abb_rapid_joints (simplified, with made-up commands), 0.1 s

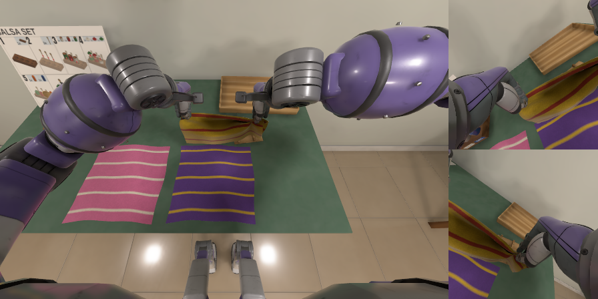R joints 109 45 -97 131 45 -84 91, 449 -97 182, 2 0 -100, 100 -2 2, 0, tips 15 30 124, 20 45 124, 3 43 123, -13 47 122. L joints 67 39 -49 132 31 -103 61, 448 110 183, 2 0 -100, -100 2 -2, 0, tips 13 -44 122, 17 -51 125, 3 -44 123, -12 -47 121. Torso joints 470. Base. Head 0 60. Camera 135 1 521, 50 0 -87, 0 -100 0
T_ROB_R: MoveAbsJ [109.1,45.4,-96.8,131.0,44.9,-84.1,91.3], v10, fine, tool0;
T_ROB_R: g_MoveTo 0.0;
T_ROB_R: Set_thumb [14.9,30.3,124.0];
T_ROB_R: Set_index [20.5,44.6,123.6];
T_ROB_R: Set_middle [3.3,43.3,123.4];
T_ROB_R: Set_ring [-12.7,46.8,121.5];
T_ROB_L: MoveAbsJ [66.7,38.6,-48.9,131.9,31.3,-102.9,60.5], v10, fine, tool0;
T_ROB_L: g_MoveTo 0.0;
T_ROB_L: Set_thumb [13.4,-43.6,121.7];
T_ROB_L: Set_index [17.3,-51.1,124.7];
T_ROB_L: Set_middle [3.2,-43.8,123.4];
T_ROB_L: Set_ring [-12.5,-47.2,121.2];
Set_torso [469.5];
Set_base [0.0,0.0,0.0];
Set_head [0.0,60.0];

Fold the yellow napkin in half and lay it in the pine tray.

T_ROB_R: MoveAbsJ [109.0,45.3,-96.8,130.9,44.9,-84.0,91.2], v10, fine, tool0;
T_ROB_R: Set_thumb [17.7,58.8,112.9];
T_ROB_R: Set_index [19.4,31.4,117.1];
T_ROB_R: Set_middle [4.5,38.0,120.4];
T_ROB_R: Set_ring [-12.6,46.6,121.5];
T_ROB_L: MoveAbsJ [66.7,38.6,-48.9,131.8,31.4,-102.8,60.5], v10, fine, tool0;
T_ROB_L: Set_thumb [17.9,-62.9,112.3];
T_ROB_L: Set_index [19.4,-37.1,118.5];
T_ROB_L: Set_middle [5.2,-38.8,120.9];
T_ROB_L: Set_ring [-12.4,-47.6,121.2];
Set_base [0.5,-2.3,0.0];
